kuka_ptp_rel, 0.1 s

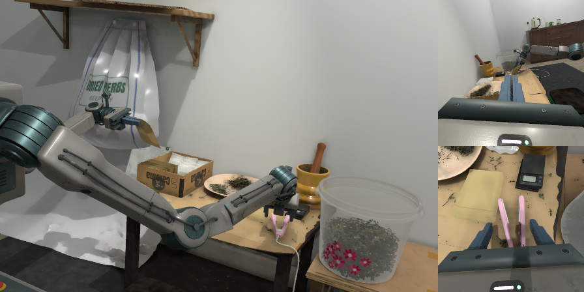R joints 42 39 56 50 -72 -36, 749 -605 47, 59 14 -79, 23 -97 0, 72. L joints 55 -5 56 86 -88 -84, 759 -18 258, 0 -100 -1, -97 0 -26, 2. Torso joints 291. Camera -548 -956 623, 88 40 -26, 44 -90 9

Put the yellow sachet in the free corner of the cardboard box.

R: PTP_REL {A1 -0.71, A2 0.09, A3 2.04, A4 4.17, A5 -0.13, A6 -1.47}
R: GRIP(65.3)
L: GRIP(0.2)
